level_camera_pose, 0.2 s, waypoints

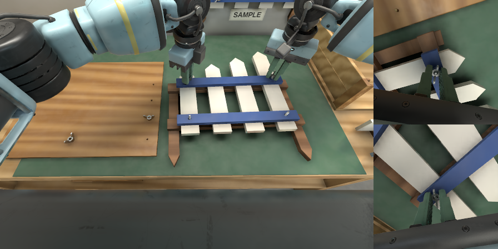R 272 375 397, 0 100 1, -89 0 46, 14. L 2 374 384, 0 100 0, 48 0 88, 14. Base. Head 0 60. Camera 1247, 0 87 50, 100 0 0
R568594349500600501411500546014 L500593346500600500548500588014 B500500500 E500500

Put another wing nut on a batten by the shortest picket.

R568594349499600501433499574000 L501594346499600501576500565000
